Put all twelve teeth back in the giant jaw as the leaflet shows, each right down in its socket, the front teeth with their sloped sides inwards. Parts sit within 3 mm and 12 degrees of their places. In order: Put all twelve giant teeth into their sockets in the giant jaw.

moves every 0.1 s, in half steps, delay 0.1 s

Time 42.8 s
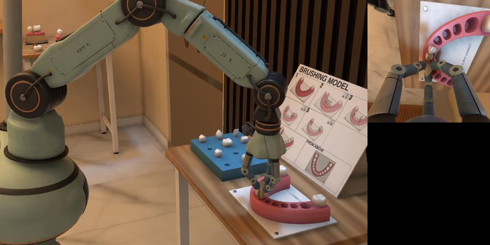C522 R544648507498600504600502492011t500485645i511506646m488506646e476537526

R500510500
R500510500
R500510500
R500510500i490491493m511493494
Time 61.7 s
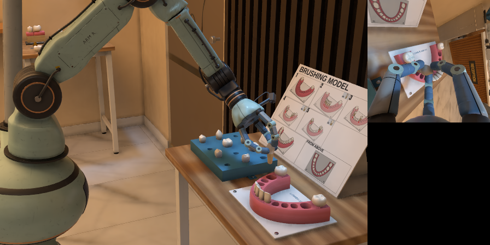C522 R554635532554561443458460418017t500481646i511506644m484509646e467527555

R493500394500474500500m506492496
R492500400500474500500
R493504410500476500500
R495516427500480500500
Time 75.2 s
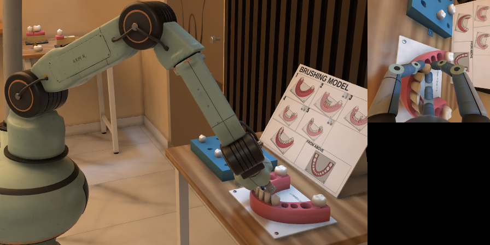C522 R544652521529565571593463497017t500482646i512506645m484509646e477547508

hold
R500500500t500505498i499499499m503495498
R500498500t500499500i499500500m500499500
R500488500t500498500i502501500m498501500
R500474502t500496500i504502500m496502500
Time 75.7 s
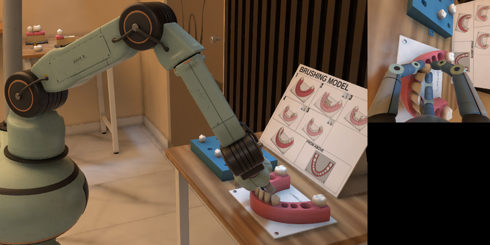C522 R544652521529565571593463497019t500480646i512506645m483510646e476546508

R499456510500492500500t500494500i509505501m494503500
R499444522500484500500t500494500i508505501m495503500
R501456544500476500500i507504501
R500474568502468500500t500499500i504503501
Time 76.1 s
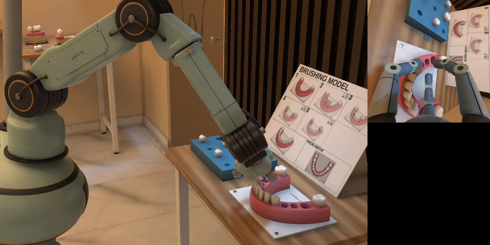C522 R543642525523565573593462504033t500474646i520511645m478513646e475541512

R498490580502464500500
R498496580500464498500
R498500580500464498500
R498500580500464500500
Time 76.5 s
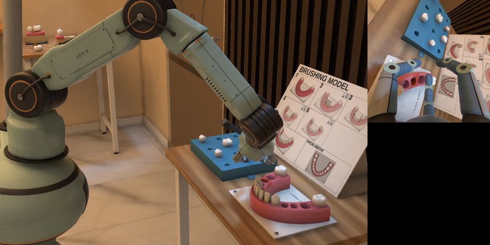C522 R542640542504565576588462528036t500474646i522513646m477513646e479544520

R500500583500464500500
R498504580502466500500
R497510574502468500500
R499514560500472500500
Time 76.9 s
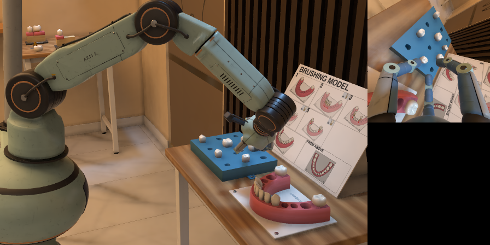C522 R542640558485564575579462549036t500474646i522513646m477513646e483548527

R501516538500482500500
R500516516500492500500
R500510504502496500500
R500506500
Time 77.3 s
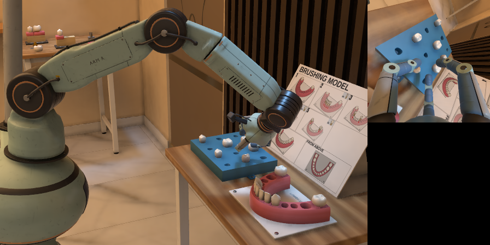C522 R541644567474565572570462560036t500474646i522513646m477513646e487555533

hold
hold
hold
R502506498
R504516498498500498500
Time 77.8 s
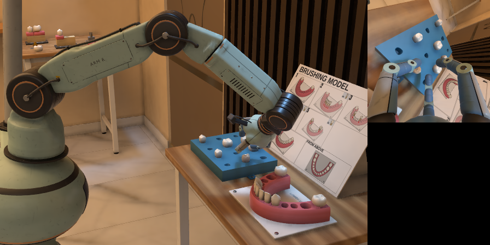C522 R541645567473564572570462560036t500474646i522513646m477513646e487555532

R504526498
R502530500500500500500
R502532500
R502526500
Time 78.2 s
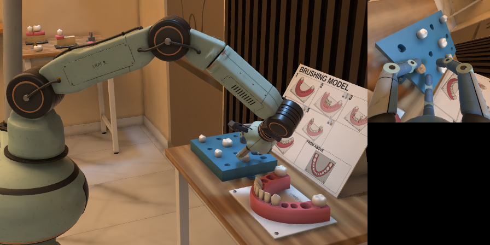C522 R542651567474564572570462560036t500474646i522513646m477513646e489560532

R500520500
R500512500
R500506500
hold
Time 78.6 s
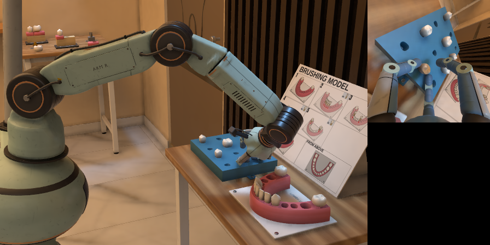C522 R542654567474564572570461560036t500474646i522513646m477513646e489562532

hold
Rt500505500i496497500m504498500
R500502500t500511500i490494500m509495500
Rt500511500m509495500
Rt500501500i498499500m501499500
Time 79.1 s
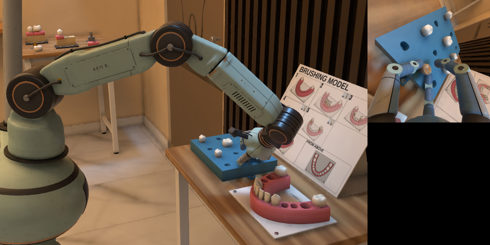C522 R542654567474564572570462560023t500481647i515509647m482511647e489562532

Rt500503497i497499497m505496496
Rt500507495i493496494m510493493
Rt500510495i490495494m512492493
Rt500506497i497498498m505495497
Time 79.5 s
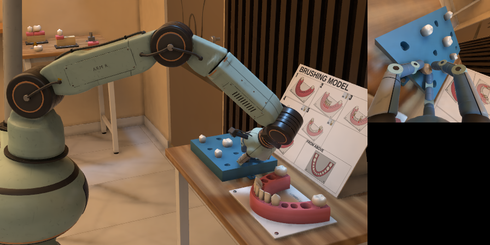C522 R542654567474564572570462560018t500481646i511506643m484511645e489562532

R500498500t500505498i501500501m504494498
R500486500
R500474500500502500500t500506498i499500500m505493497
R500462498500506500500t500505499i500500501m504493498
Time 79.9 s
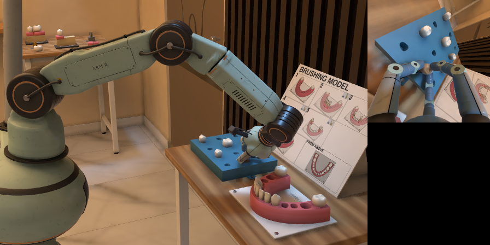C522 R542652567474564572570462560018t500481645i510506643m484511645e489561532

R498452496500512500500t500503499i502501501m502494499
R498450486500522500500
R499450474500530500500
R501460458500534500500
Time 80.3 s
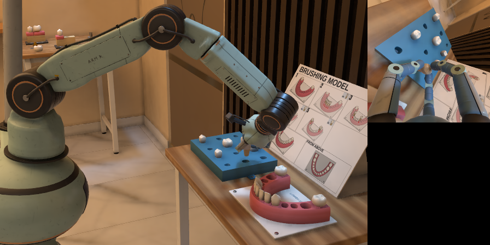C522 R542642565484565575577462550020t500480646i512507644m482511646e485551531

R505472446500536500500
R505486442500534500500
R503494442500534500500
R503498440500536500500
